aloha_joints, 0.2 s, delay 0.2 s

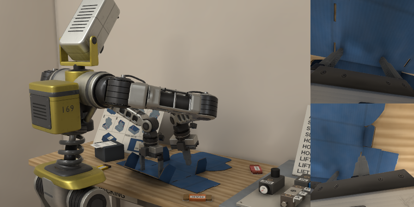R joints 76 32 -101 95 61 -68 52, 483 -121 70, 26 -1 -97, 33 -94 10, 0. L joints 74 15 -109 87 74 -67 76, 404 30 15, 0 0 -100, -3 -100 0, 110. Torso joints 475. Base. Camera -778 -1269 617, 67 72 -17, 73 -69 -2
[1.289, 0.266, -1.898, 1.517, 1.300, -1.169, 1.319, 1.00, 1.328, 0.556, -1.771, 1.664, 1.061, -1.185, 0.903, 0.00, 0.475, 0.000, 0.000, 0.000]

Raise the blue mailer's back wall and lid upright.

[1.332, 0.277, -1.896, 1.561, 1.326, -1.189, 1.337, 1.00, 1.328, 0.556, -1.771, 1.663, 1.062, -1.185, 0.902, 0.00, 0.475, 0.000, 0.000, 0.000]
